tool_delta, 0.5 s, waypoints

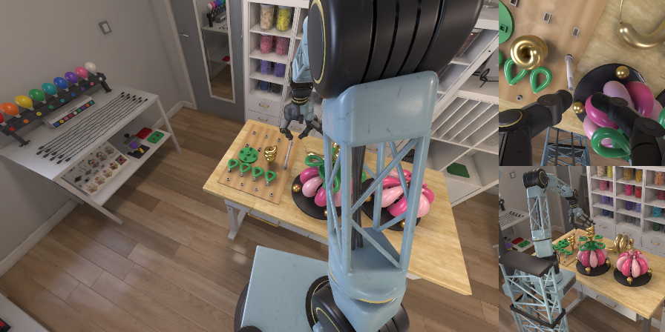R 208 585 619, 12 99 0, 99 -12 1, 22, tips 0 -24 175, 30 125 157, 0 22 178, -30 125 157. Base. Camera 848, 0 79 61, 100 0 0

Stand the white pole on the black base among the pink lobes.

R504489507501500501500t500500500i500500500m500500500r500499501 B500500500
